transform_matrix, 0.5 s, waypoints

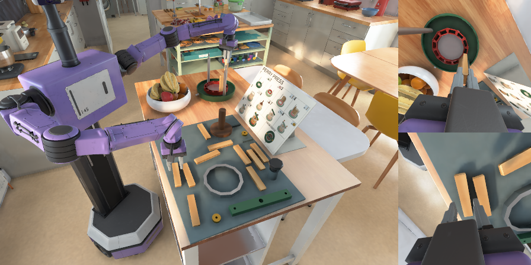R 514 18 968, 0 0 -100, 74 68 0, 38. L 389 746 1145, -1 0 -100, 100 -3 -1, 11. Base. Camera 938 -472 1674, -41 66 -64, 85 52 -1
right matrix: -0.676 0.737 -0.001 0.514 0.737 0.676 -0.003 0.018 -0.001 -0.003 -1.000 0.968; gripper: 0.038
left matrix: 0.025 1.000 -0.009 0.389 1.000 -0.025 0.001 0.746 0.001 -0.009 -1.000 1.145; gripper: 0.011
base: 0.000 0.000 0.000

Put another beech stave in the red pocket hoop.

right matrix: -0.676 0.737 -0.002 0.515 0.737 0.676 -0.003 0.017 -0.001 -0.003 -1.000 0.968
left matrix: 0.027 1.000 -0.003 0.389 1.000 -0.027 0.001 0.745 0.000 -0.004 -1.000 1.082; gripper: 0.000
